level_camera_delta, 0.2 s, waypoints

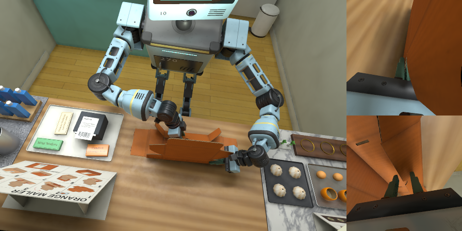R 115 849 365, 41 90 -17, 14 12 98, 31. L 255 853 250, -74 67 7, 8 -2 100, 2. Base. Camera 898, 7 86 50, 100 -8 0

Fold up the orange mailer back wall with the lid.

R495473532509495500469 L500506500501499500498
